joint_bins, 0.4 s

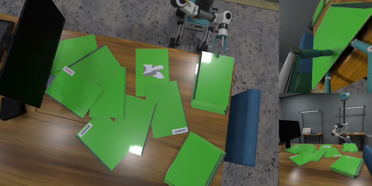R joints 71 11 -115 97 -18 -90 -65, 670 119 49, 97 6 -23, -23 0 -97, 57, tips 0 14 189, 31 28 200, -38 31 201. Torso joints 261. Base. Camera 1399 -301 1418, -24 -5 -97, -23 97 1

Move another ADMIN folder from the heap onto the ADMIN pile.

128 128 128 128 128 128 128 90 128 125 130 141 122 126 124 117 126 128 128 128 128
